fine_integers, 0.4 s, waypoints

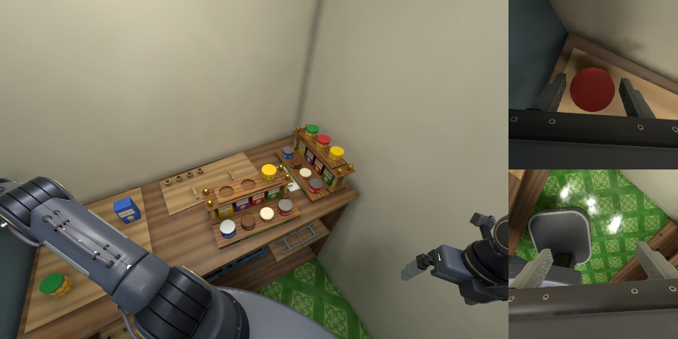R 309 -287 233, 0 0 -100, 0 -100 0, 110. L 119 886 60, 13 35 -93, 94 -34 0, 70. Base. Head 23 46. Camera 45 33 727, 63 27 -73, 39 -92 0
30944,-28680,23308,31402,3,-26,11000,11913,88565,6030,-23688,-16579,-4570,7000,0,0,0,3971,8110

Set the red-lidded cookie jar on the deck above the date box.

30938,-28713,23305,31416,1,-37,11000,11891,88533,5026,-23655,-16546,-4581,7000,-1,3,0,3969,8110
